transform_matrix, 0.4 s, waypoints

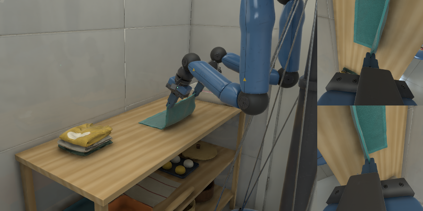R 428 -112 125, 44 6 -90, 90 1 44, 3. L 427 122 124, 44 -4 -90, -90 -1 -44, 3. Base. Camera -256 1173 526, 55 -78 -31, -81 -58 2
right matrix: -0.031 0.900 0.435 0.428 0.998 0.007 0.057 -0.112 0.048 0.436 -0.898 0.125; gripper: 0.003
left matrix: -0.011 -0.897 0.442 0.427 -0.999 -0.008 -0.042 0.122 0.041 -0.442 -0.896 0.124; gripper: 0.003
base: 0.000 0.000 0.000

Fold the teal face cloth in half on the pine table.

right matrix: -0.035 0.922 0.385 0.450 0.998 0.013 0.058 -0.112 0.049 0.386 -0.921 0.124; gripper: 0.000
left matrix: -0.007 -0.922 0.388 0.446 -0.999 -0.012 -0.047 0.123 0.048 -0.388 -0.920 0.124; gripper: 0.000
